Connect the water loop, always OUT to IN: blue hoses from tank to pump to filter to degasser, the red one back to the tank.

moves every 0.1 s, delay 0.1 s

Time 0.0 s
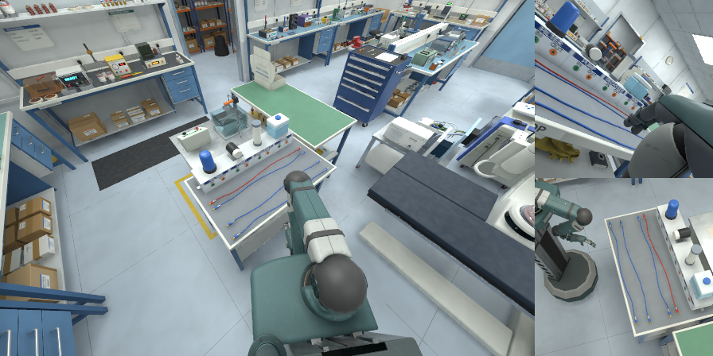C551 R528730337491588547492453588096t515488623i521606624m504606625e531634350

hold
B500500496
B500500487
B500500474
B500500461
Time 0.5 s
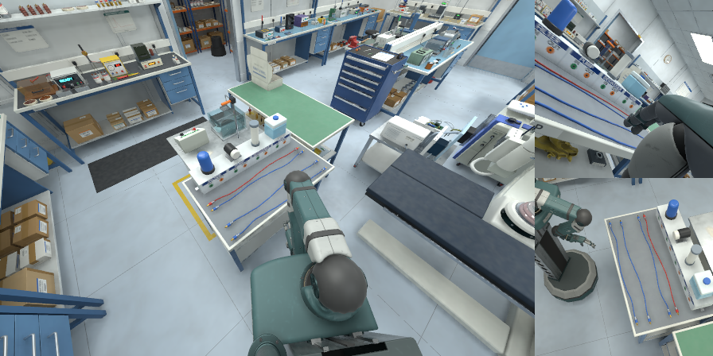C551 R528730337491588547492453588096t515488623i521606624m504606625e530634350

R501500500 B500500450
B500500441
B500500433
B500500427
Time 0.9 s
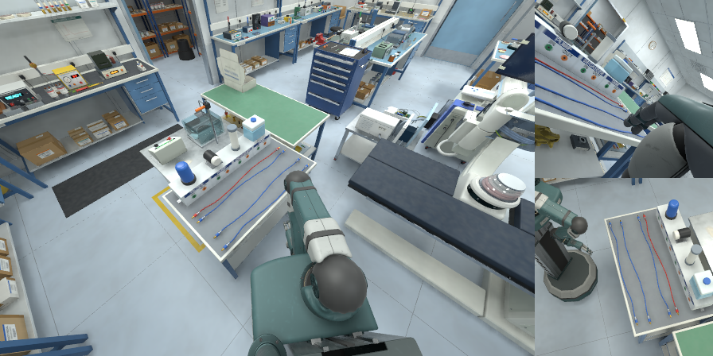C551 R528730337491588547492453588096t515488623i521606624m504606625e528634349

B500500425
B500500424
R501500500 B500500426
B500500429
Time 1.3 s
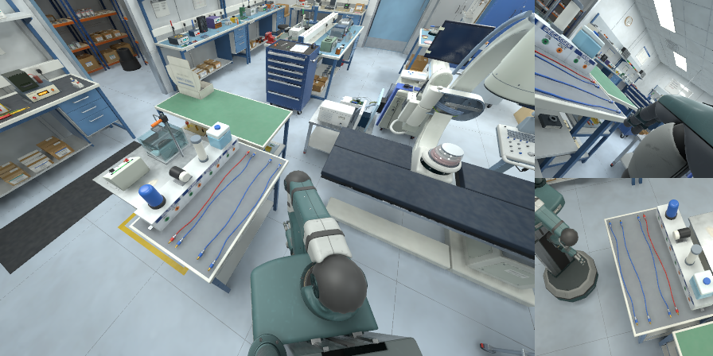C551 R528730337491588547492453588096t515488623i521606624m504606625e528634349

B500500435
R500500500 B500500443
B500500454
B500500466
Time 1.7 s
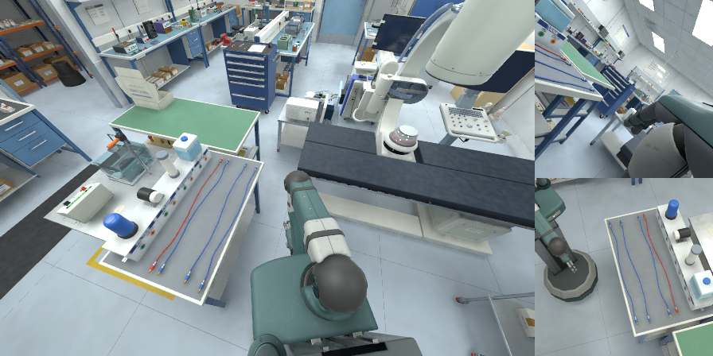C551 R528730337491588547492453588096t515488623i521606624m504606625e529634349

B500500478
B500500490
R499500500 B505500498
B514500501
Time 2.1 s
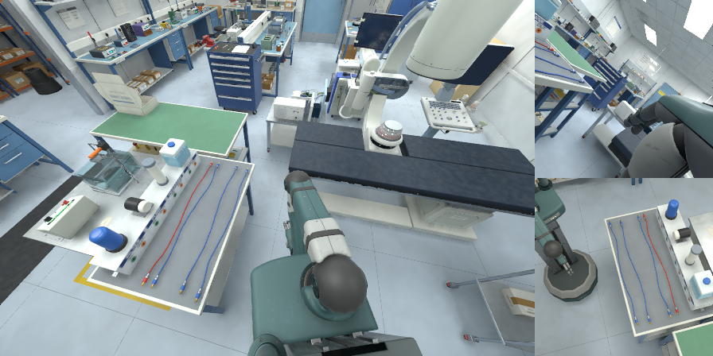C551 R528730337491588547492453588096t515488623i521606624m504606625e531634350

B526500501
B536500500
B545500500
B553500500
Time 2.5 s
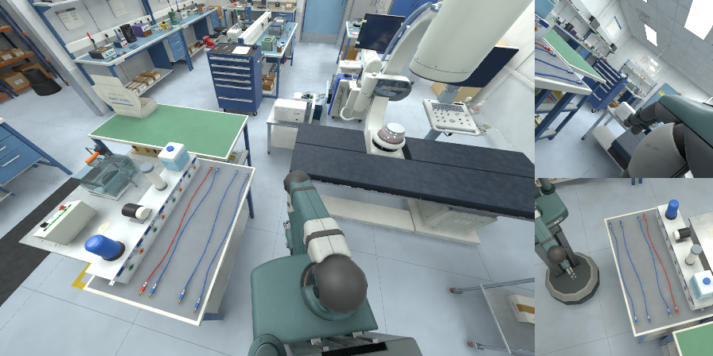C551 R528730337491588547492453588096t515488623i521606624m504606625e531634347

B560500500
B564500500
R500500501 B566500500
B566500500
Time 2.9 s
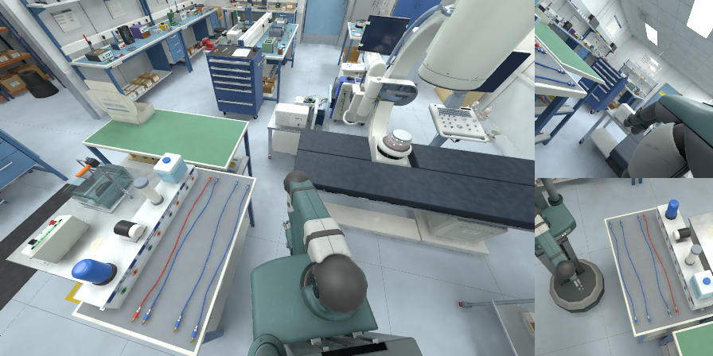C551 R528730337491588547492453588096t515488623i521606624m504606625e531634346

B565500500
B562500500
B557500500
B550500499
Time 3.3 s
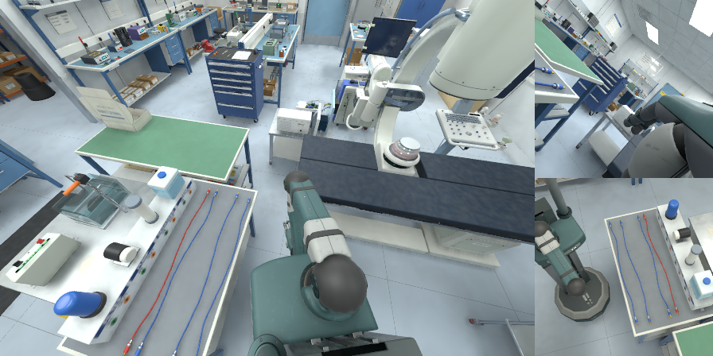C551 R528730337491588547492453588096t515488623i521606624m504606625e531634346

B541500499
B532500500
B522500500
B511500500
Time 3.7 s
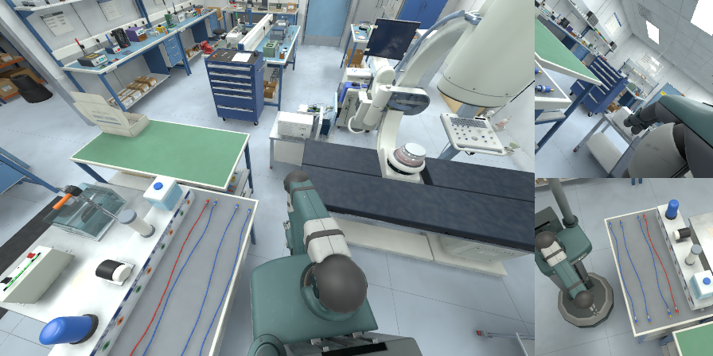C551 R528730337491588546492453588096t515488623i521606624m504606625e531634348

B502500504
B499500514
B499500528
B500500541
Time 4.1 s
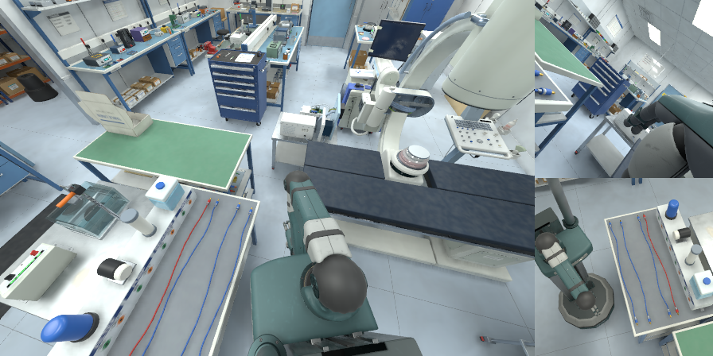C551 R528730337491588547492453588096t515488623i521606624m504606625e530634350

B501500551
B501500560
B500500567
R499500500 B500500573
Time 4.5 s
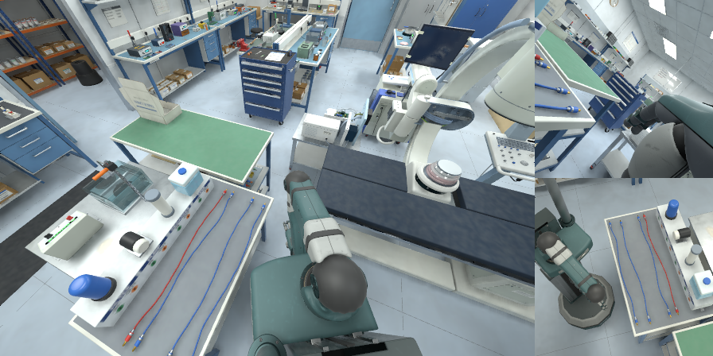C551 R528730337491588547492453588096t515488623i521606624m504606625e533634350

B501500576
B501500577
R500500500500500500500 B500500575
B500500571
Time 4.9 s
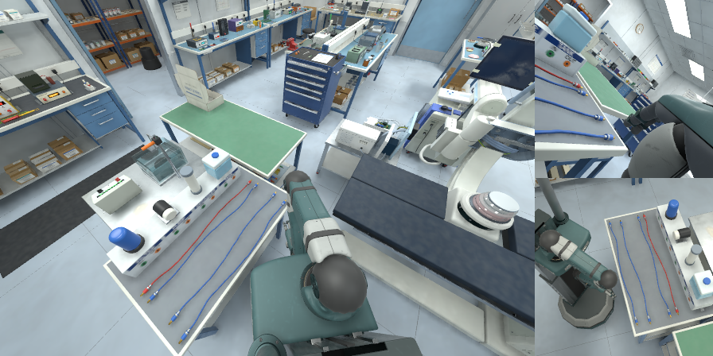C551 R528730337491588547491453588096t515488623i521606624m504606625e533634350

B500500566
B501500557
B501500547
B500500536
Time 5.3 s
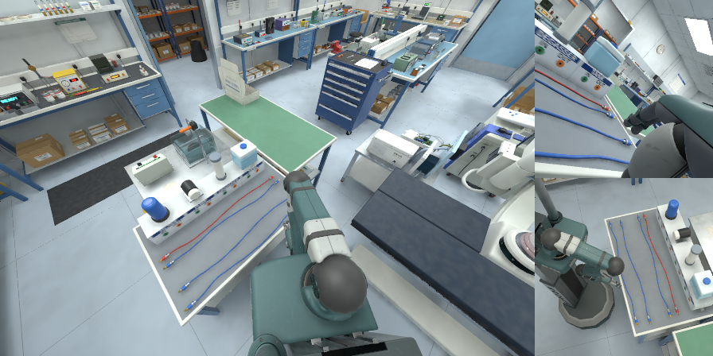C551 R528730337491588547491453588096t515488623i521606624m504606625e532634350

B500500524
B500500510
R501500500
hold
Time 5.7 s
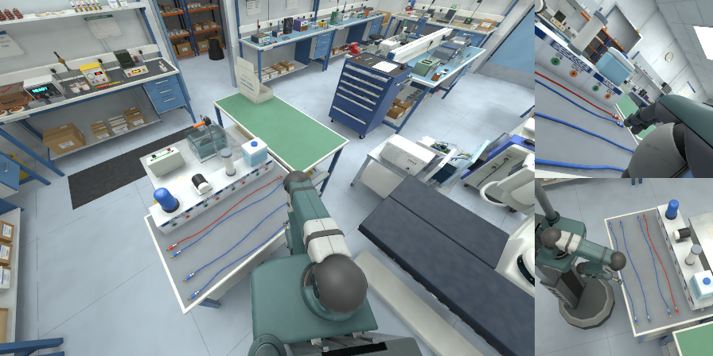C551 R528730337491588547491453588096t515488623i521606624m504606625e530634350

hold
hold
hold
hold
Ri499500500m500496500
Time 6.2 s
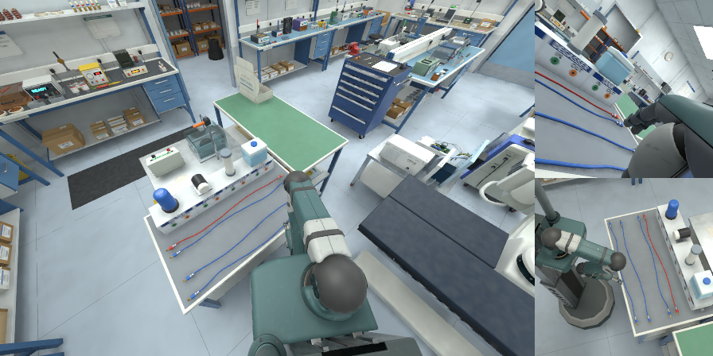C551 R528730337491588547491453588096t515488623i521606624m504606625e531634350

Ri497500500m500476497
Ri496500500m501449480
Ri495500500m502444456
Rm502464456
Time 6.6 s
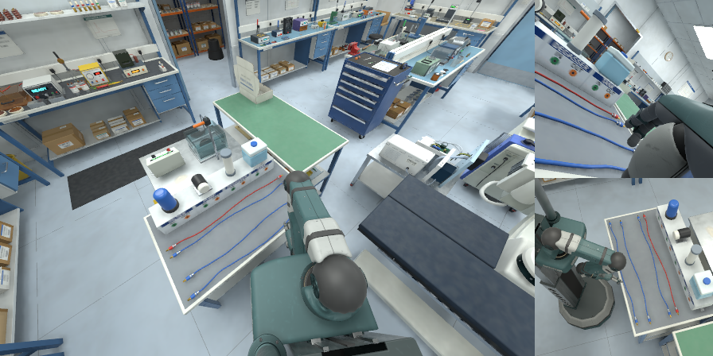C551 R528730337491588547491453588084t515488623i518605624m505568615e531634350

Rm501487472
Rm501497491
Rm500499495
hold
